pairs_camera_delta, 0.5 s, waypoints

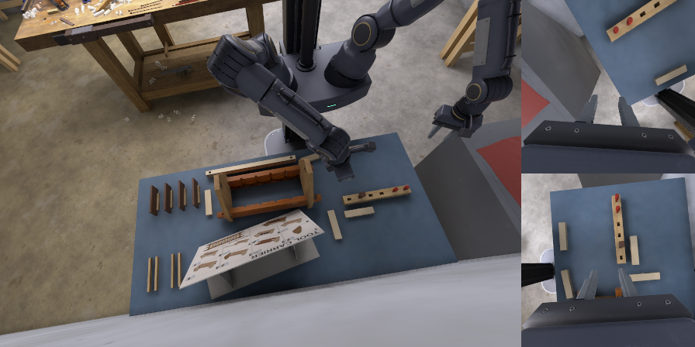R 283 -6 801, 44 32 84, 15 89 -42, 38. L 613 -127 823, 10 41 91, -89 -37 27, 38. Base. Camera 947, -10 -41 -90

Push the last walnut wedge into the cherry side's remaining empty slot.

R: position x=+77 y=+70 z=+65 rotation rx=-0.2 ry=-0.7 rz=+0.3 | L: position x=+0 y=+0 z=+0 rotation rx=+0.0 ry=-0.1 rz=+0.0 | base forward=+0 left=+0 turn_left=+0.0
